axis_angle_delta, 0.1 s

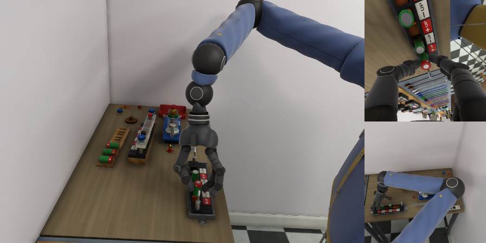R 513 94 74, -23 28 -93, -97 -15 19, 32, tips 0 -22 175, 15 16 178, -15 50 178. Base. Camera 265 726 611, 40 -80 -45, -87 -48 8

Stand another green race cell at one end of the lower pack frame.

position: -0.1 0.0 -0.5; rotation: -0.74 -0.64 0.21 0.1; gripper: 1.7; thumb: 0.0 0.4 -0.2; index: 0.0 -0.7 -0.3; middle: 0.0 0.0 0.0
base: 0.0 0.0 0.0
